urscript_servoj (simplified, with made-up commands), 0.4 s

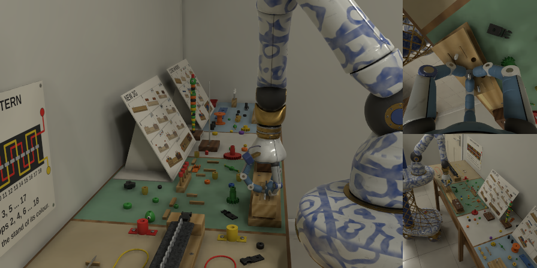R joints 10 32 -36 137 54 24 -33, 292 -211 59, 2 0 -100, 50 -87 2, 16, tips 0 -16 132, 13 8 133, -14 8 132. Torso joints 566. Base. Camera 294 818 503, 15 -95 -27, -99 -15 -1
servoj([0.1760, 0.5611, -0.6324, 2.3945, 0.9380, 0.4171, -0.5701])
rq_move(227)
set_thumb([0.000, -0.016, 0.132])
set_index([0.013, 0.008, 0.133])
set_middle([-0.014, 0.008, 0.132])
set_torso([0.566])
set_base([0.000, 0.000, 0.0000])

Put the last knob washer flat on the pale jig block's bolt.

servoj([0.1795, 0.5617, -0.6284, 2.3951, 0.9400, 0.4143, -0.5766])
rq_move(229)
set_thumb([0.000, -0.017, 0.133])
set_base([0.000, 0.000, 0.0001])
